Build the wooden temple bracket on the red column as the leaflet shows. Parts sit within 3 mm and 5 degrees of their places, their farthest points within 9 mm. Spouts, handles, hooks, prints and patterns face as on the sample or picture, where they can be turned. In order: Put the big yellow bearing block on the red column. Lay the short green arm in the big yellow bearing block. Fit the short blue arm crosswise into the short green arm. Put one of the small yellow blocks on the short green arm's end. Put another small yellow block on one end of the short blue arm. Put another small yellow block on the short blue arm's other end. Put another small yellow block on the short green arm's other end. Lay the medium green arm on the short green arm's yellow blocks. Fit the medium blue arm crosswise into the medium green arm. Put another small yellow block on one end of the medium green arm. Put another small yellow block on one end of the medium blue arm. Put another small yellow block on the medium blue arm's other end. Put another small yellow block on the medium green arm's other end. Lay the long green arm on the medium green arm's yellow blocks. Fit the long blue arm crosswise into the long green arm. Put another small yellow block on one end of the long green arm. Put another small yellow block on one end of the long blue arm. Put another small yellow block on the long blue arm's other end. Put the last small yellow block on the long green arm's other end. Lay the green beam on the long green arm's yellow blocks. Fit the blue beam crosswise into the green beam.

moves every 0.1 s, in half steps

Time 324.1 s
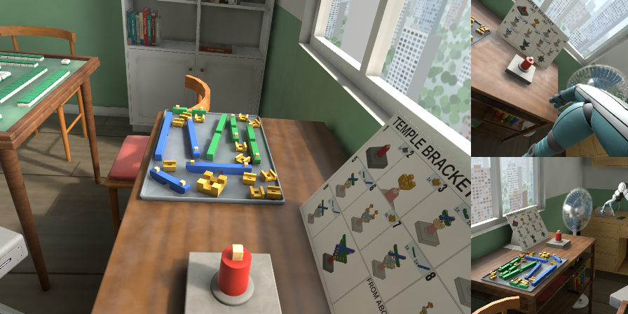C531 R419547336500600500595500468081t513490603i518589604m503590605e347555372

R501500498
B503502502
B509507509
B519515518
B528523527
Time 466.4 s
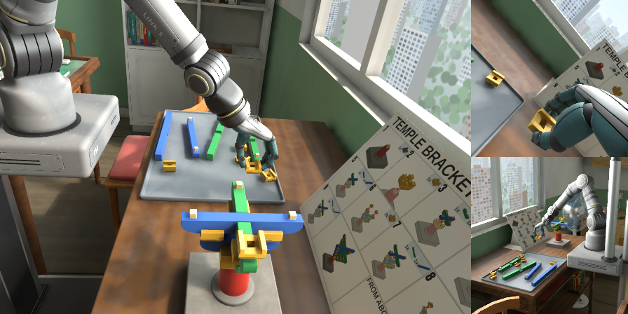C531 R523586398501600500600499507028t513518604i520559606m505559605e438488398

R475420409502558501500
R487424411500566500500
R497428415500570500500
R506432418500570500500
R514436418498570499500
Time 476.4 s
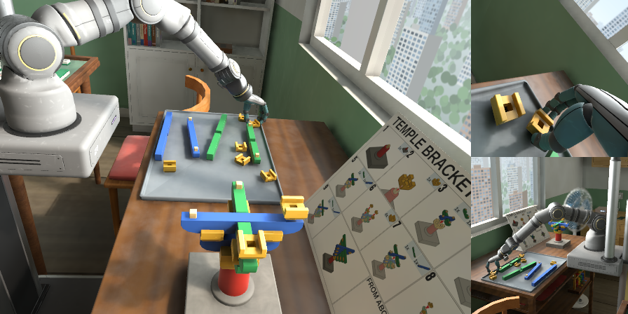C531 R533615512508600503592491538029t513517604i520558606m505559605e455524461

R499476495t501512498
R500452488502502501500t501512498i500493499m500495499
R500430461502510501500
R498422429500520500500
R495424397500528500500
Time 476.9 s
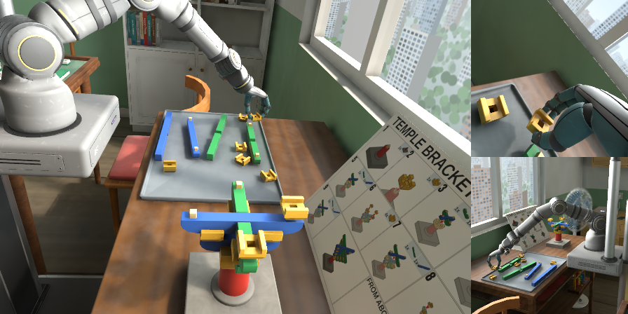C531 R533605507508600503594491533028t513518604i521558606m505559605e452515458

R494432380500532500500e460420474
R495444370500536500500e462430473
R495452367500538500500e464442474
R494458364498540499500e465452477
R493462361498542499500e469458477
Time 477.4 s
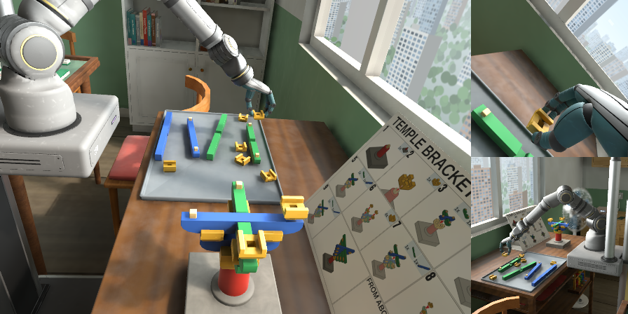C531 R532593480509600501599490508028t513518604i521558606m505559605e444501453

R493464361498544499500e474462478
R493466361499546502500e476466477
R491466362499546502500e479470476
R488466363499546502500e480474474
R484466365498546499500e481474473
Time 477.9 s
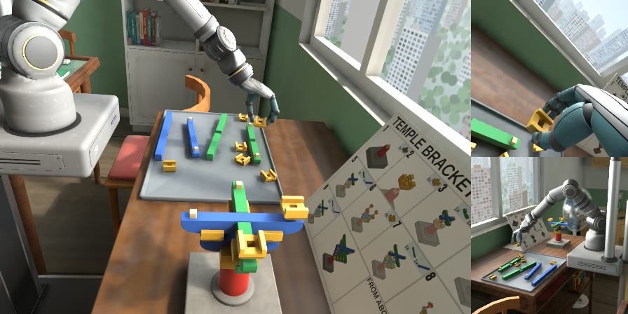C531 R531586453509600498597491478028t513518604i521558606m505559605e439493448

R481468366498548499500e484476472
R477468366498548499500e487478471
R476468367500548500500e488480472
R472468370500548500500e489482471
R469470371500548500500
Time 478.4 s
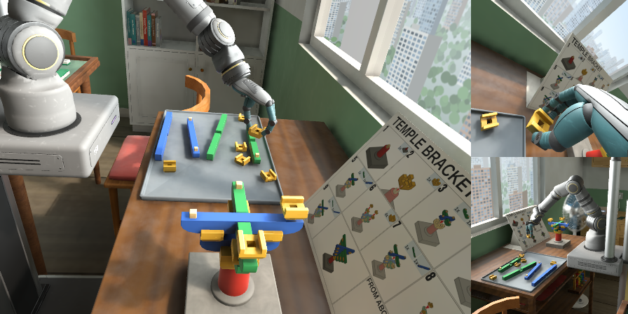C531 R526579425508600495584490446028t513518604i521558606m505559605e436488441

R465470370499548502500
R461470368499548502500
R460468370497546501500
R457468368497546501500
R455470371498546499500
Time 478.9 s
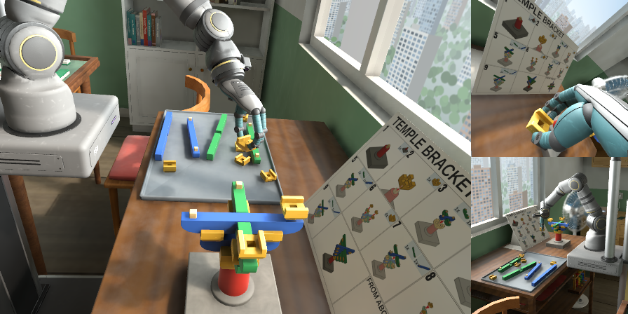C531 R518572394505599491557490418028t513518604i521558606m505559605e434485435

R453470370500544500500
R452470372500542500500
R450470371499542502500
R450470371499540502500
R452472372499538502500
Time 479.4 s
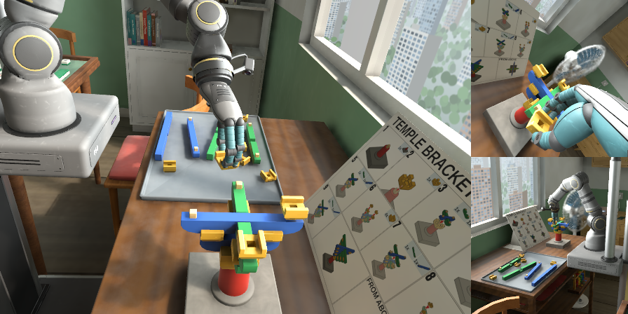C531 R507566366502600490528490405028t513518604i521558606m505559605e436484428

R453474375498534499500
R456478381498530499500
R464484400498524499500
R471492423499518502500
R485498454
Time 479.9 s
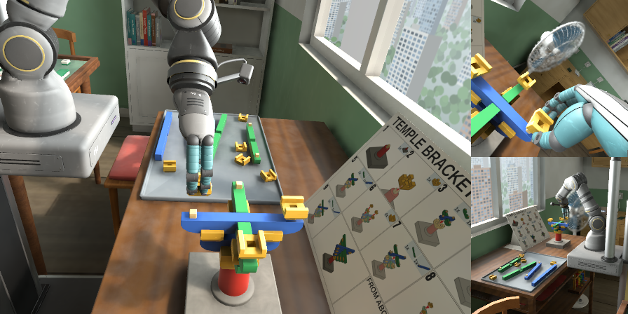C531 R498561342500599490507490401028t513518604i521558606m505559605e441486422

R493500480
R499500495
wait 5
R502500501
hold
hold
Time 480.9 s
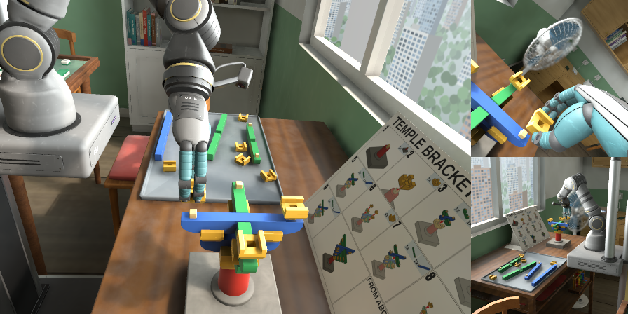C531 R497561340500599489506489401028t513518604i521558606m505559605e442487421

R502514501503502499500
R502526504505502499500
R502532504
R501530503
R500522500t502512498i498493498
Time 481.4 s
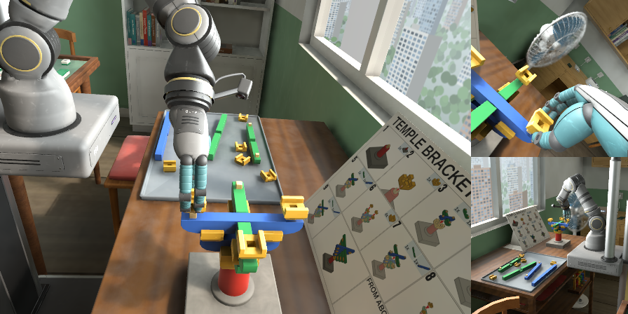C531 R498567340500600492505492400028t513518604i521558606m505559605e444488421

R501516498
R501510498
hold
R500504500
hold
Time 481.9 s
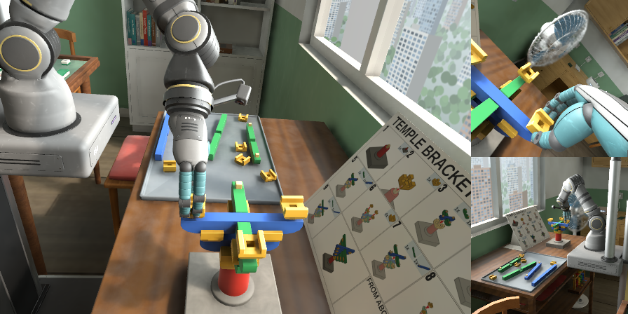C531 R497568340500600492505492400028t513518605i520558606m505558605e445489421

hold
hold
R503502499501498503500
R501502498502496504500t501509498i500495499m500497499
Rt500503500i500498500m500499500
Rt500499500i500501500m500501500
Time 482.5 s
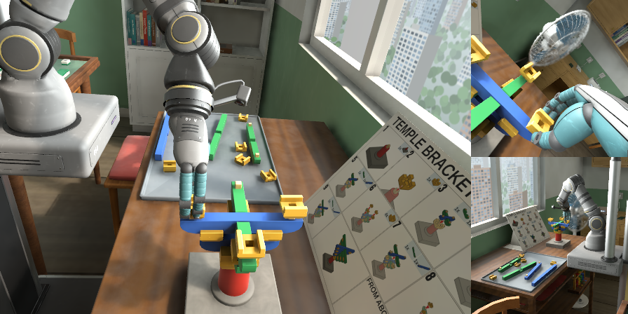C531 R497569340499600493506493400028t513517605i520558606m505558605e445489420

Rt500499500m500501500
Rt500498500i500502500m500502500
Rt500498500i500503500m500503500
Rt500495500i500506500m500505500
Rt500497500
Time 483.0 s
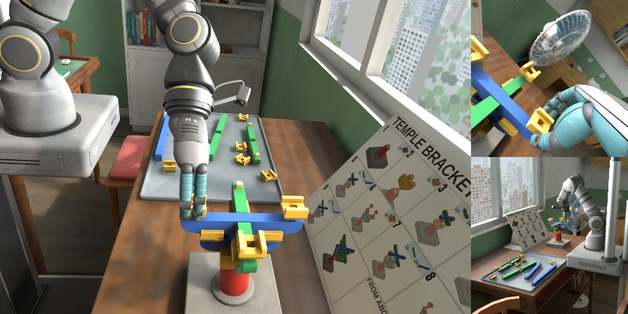C531 R497569340499600493507493400036t513514605i520562606m505562605e445489420

Rt500499500m500503500
hold
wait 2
R502478504
R506460510500496500500i500501500m500501500
R518456541500484500500
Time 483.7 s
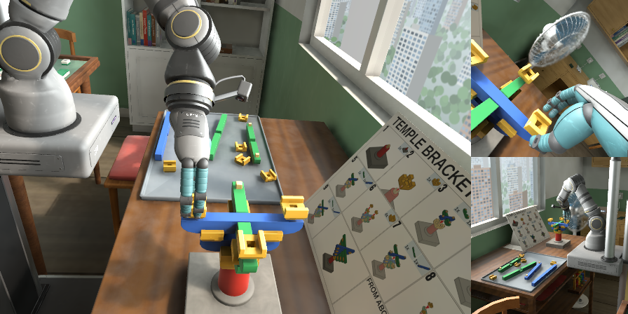C531 R498566341499600493507493401040t513513605i520566606m505565606e443488420

R534470573500468500500
R545494601500456500500
R551514611500446500500
R551530614500440500500
R552538612500436500500
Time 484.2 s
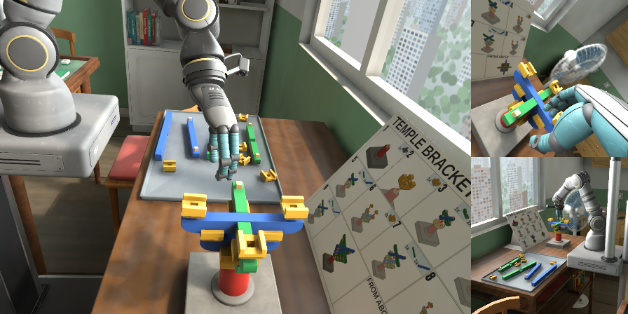C531 R507565360501600492538492408041t513513605i520566606m505566606e434483424

R549542610500436500500
R548544607501434498500
R546544604501434498500
R545544601501432498500
R546544599501432498500
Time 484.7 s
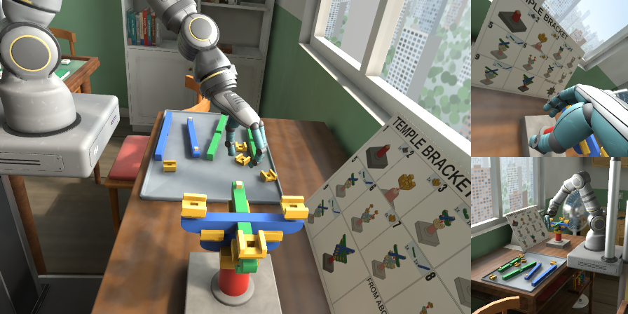C531 R517574384505600493577492437041t513513605i520566606m505566606e434483426

R545546596501432498500
R547546597503434499500
R546546599503434499500
R547548602503434499500
R547550602501434498500
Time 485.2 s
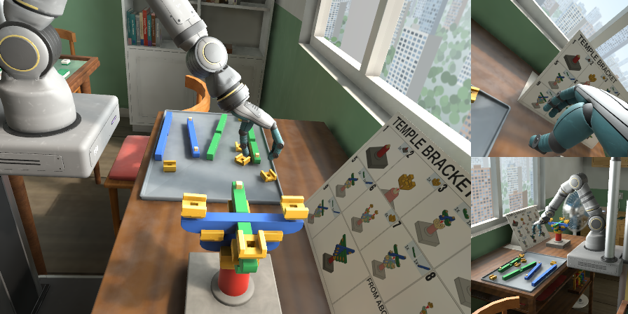C531 R527584405508600497598492482041t513513605i520566606m505566606e441486420

R549554603503434499500
R549558603503436499500
R547562597503442499500
R543566588503450499500e565562464
R531564565503462499500e556560475
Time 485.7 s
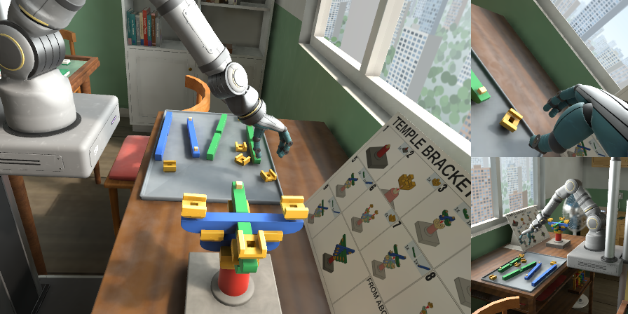C531 R536597428508600501596492527041t513513605i520566606m505566606e454496410

R522556541503472499500
R510536518501484498500
hold
hold
hold
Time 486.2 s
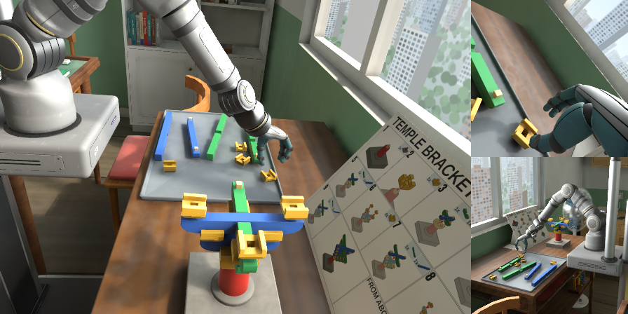C531 R539604433509600503592491539041t513513605i520566606m505566606e460503409

hold
hold
R501516498
R501536498501500503500
R500550500
R501550498t500504500i500496500m500497500
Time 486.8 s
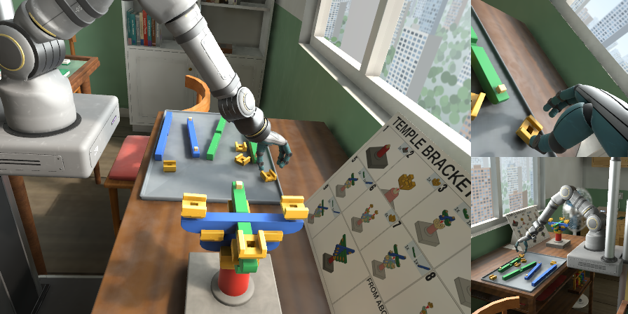C531 R539609433508600504592492539041t513513605i520566606m505566606e462505410

R501538498t500506500i500494500m500494500
R500528500i500494500
R500514500t500505500i500493500m500494500
Rt500502500i500493500m500494500
Ri500497499m500499499
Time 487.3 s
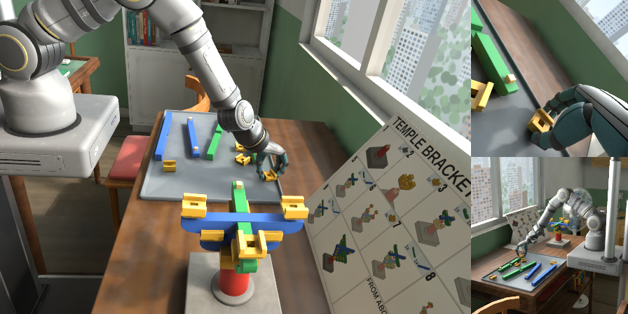C531 R539615433508600504592492539029t513517605i520559606m505559606e465509413

Rt500506499i500497499m500498499
Rt501512497i499496498m500497498
R501496498t501514497i499494499m500496499
R501478498t501512497
R503456495m500495499
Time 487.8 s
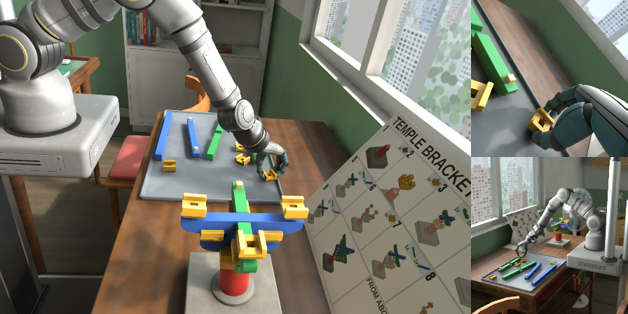C531 R539614433508600503592492539028t513519605i520559606m506559605e464508412

R505446487i499493498
R509444477500502500500e474480445
R513448470500504500500e478482455
R518444462501504498500
R527438442501506498500
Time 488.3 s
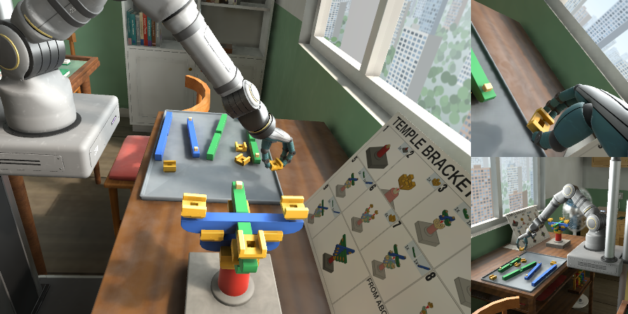C531 R541602428508600503592491537028t513519604i520559605m506559605e459503404

R536432419500508500500
R543432400500510500500
R543436391500512500500
R536438387500512500500
R526440385500512500500
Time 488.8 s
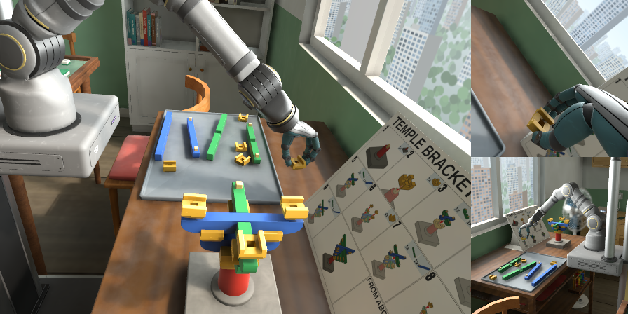C531 R549590411509600503595491531028t513519604i520559605m506559605e458501410

R506438383500512500500
R485438384500514500500e480486472
R460438391500514500500e464472470
R441440398500514500500
R424444409500512500500
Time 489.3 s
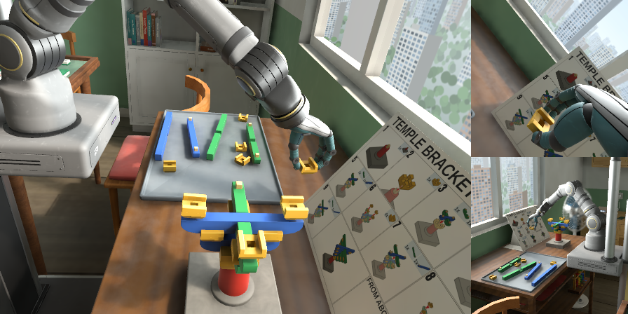C531 R547577386509600502597491522028t513519604i520559605m506559605e453497405

R411448418500512500500
R402452422500510500500
R399454427500510500500
R400456430500510500500
R406462438499508502500
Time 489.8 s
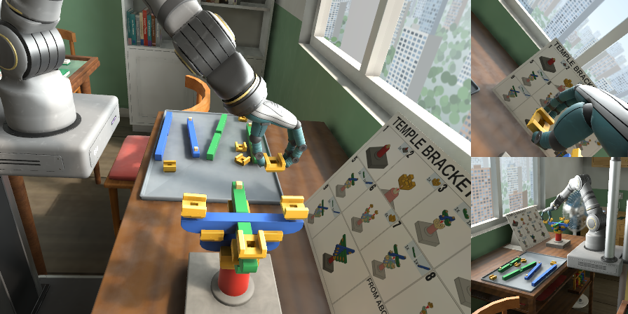C531 R526565367510600502599490513028t513519604i520559605m506559605e440487403

R422474447499506502500
R442486461501504503500
R468494476
hold
hold
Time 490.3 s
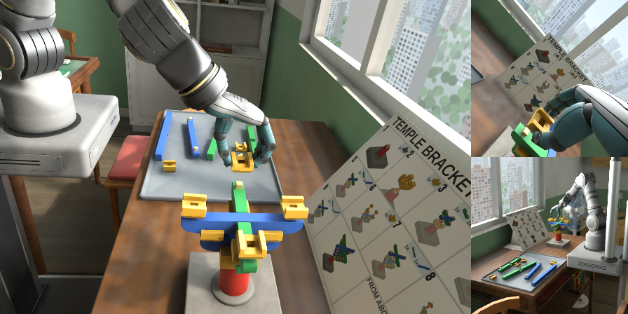C531 R514561359509600501599491510028t513519604i520559605m506559605e434485403

hold
R502502501
R503514499497502501500
R505528499496502500500
R505534499496502500500
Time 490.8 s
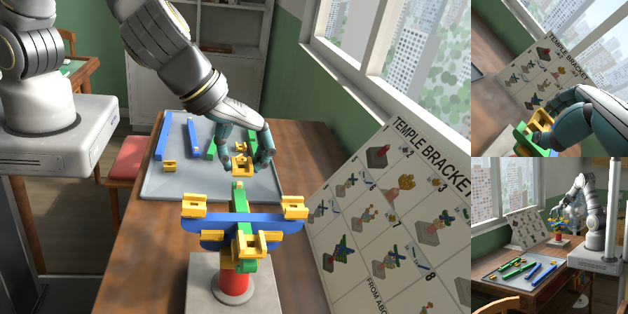C531 R514564359509600500599491509028t513519604i520559605m506559605e435485403

R503532499
R502522501
R502516501
R502510501
R500506500
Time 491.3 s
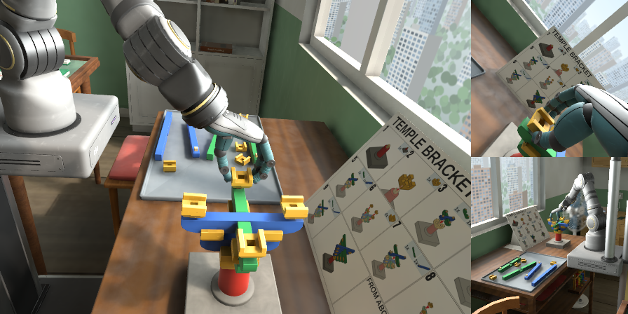C531 R515568359509600499599491509028t513519604i520559605m506559605e436486402

R500504500
hold
R501502498
hold
Rt502511498i500494499m499495498
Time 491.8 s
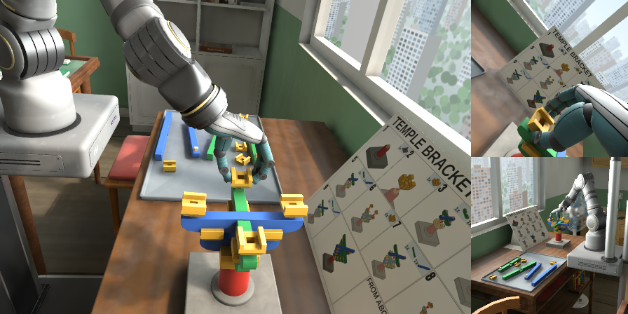C531 R514569359509600499599491509028t513519604i520559605m506559605e436486402

hold
R501498498
R502494501498500499500
R501494503492500498500
R500496504486498496500
